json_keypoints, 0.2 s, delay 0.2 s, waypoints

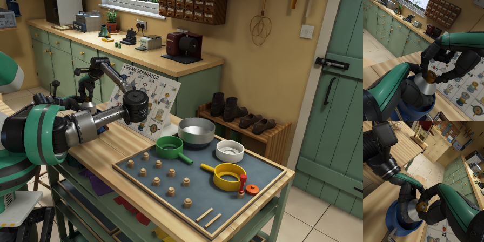R 557 -197 165, -1 1 -100, 69 72 0, 20, tips 11 29 124, 25 61 125, 7 67 126, -10 43 56, -22 42 51. L 557 -201 117, 8 -89 -45, -100 -9 1, 62, tips 17 -10 124, 24 -86 125, 6 -88 126, -11 -43 56, -22 -42 51. Base. Camera -787 -567 738, 89 -6 -45, -4 -100 5
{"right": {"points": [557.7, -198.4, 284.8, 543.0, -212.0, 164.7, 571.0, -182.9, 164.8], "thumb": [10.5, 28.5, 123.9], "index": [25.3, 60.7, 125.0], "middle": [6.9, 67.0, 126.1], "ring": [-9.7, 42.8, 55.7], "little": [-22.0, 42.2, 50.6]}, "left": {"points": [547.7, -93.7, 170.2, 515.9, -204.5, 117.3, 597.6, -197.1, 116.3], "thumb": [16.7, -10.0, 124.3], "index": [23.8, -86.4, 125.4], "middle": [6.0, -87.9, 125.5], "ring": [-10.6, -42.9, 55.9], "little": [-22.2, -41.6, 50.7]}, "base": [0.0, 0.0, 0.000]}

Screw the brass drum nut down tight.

{"right": {"points": [558.9, -198.8, 284.5, 548.0, -206.3, 164.6, 568.3, -190.8, 164.5], "thumb": [22.4, 58.4, 112.9], "index": [21.2, 48.3, 120.5], "middle": [5.0, 47.6, 116.6], "ring": [-10.2, 42.5, 55.8], "little": [-21.2, 41.1, 51.8]}, "left": {"points": [546.2, -94.6, 169.0, 523.0, -204.5, 115.0, 590.1, -198.0, 115.0], "thumb": [12.6, -34.0, 120.3], "index": [23.8, -74.3, 124.4], "middle": [6.2, -74.9, 123.8], "ring": [-10.3, -42.8, 55.7], "little": [-21.8, -41.7, 50.6]}, "base": [0.0, -0.1, -0.001]}
